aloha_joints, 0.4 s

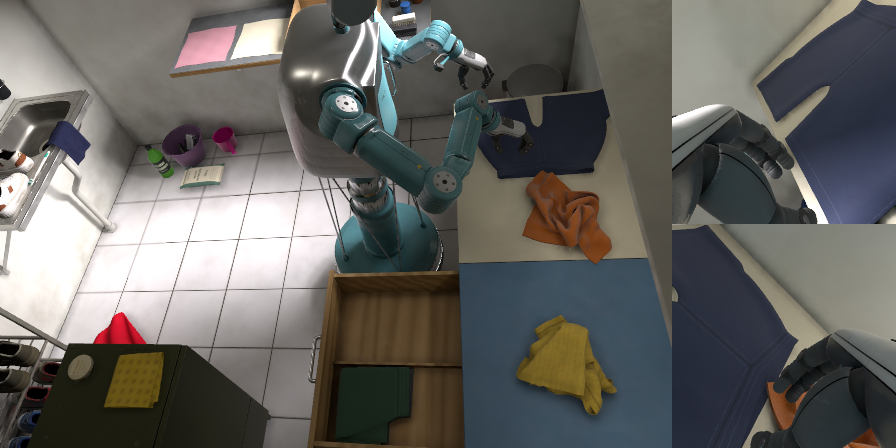R joints 67 36 -79 116 30 -86 77, 479 -117 926, -1 0 -100, 100 0 -1, 41, tips 15 19 124, 21 75 126, 4 76 125. L joints 14 22 -26 138 5 -103 34, 393 170 927, 0 0 -100, -100 0 0, 42, tips 15 -19 124, 21 -75 125, 4 -76 125. Torso joints 337. Base. Camera 355 -1178 2121, -25 55 -79, 97 10 -24
[0.250, 0.379, -0.460, 2.400, 0.082, -1.789, 0.599, 0.43, 0.015, -0.019, 0.124, 0.021, -0.075, 0.125, 0.004, -0.076, 0.125, 1.162, 0.632, -1.376, 2.028, 0.529, -1.497, 1.344, 0.43, 0.015, 0.019, 0.124, 0.021, 0.075, 0.126, 0.004, 0.076, 0.125, 0.337, 0.000, 0.000, 0.000]

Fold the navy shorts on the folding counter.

[0.147, 0.398, -0.492, 2.297, 0.014, -1.589, 0.622, 0.35, 0.015, -0.027, 0.124, 0.021, -0.069, 0.125, 0.004, -0.073, 0.125, 1.084, 0.628, -1.437, 1.953, 0.419, -1.382, 1.368, 0.41, 0.015, 0.020, 0.124, 0.021, 0.074, 0.126, 0.004, 0.075, 0.125, 0.337, 0.000, 0.000, 0.000]
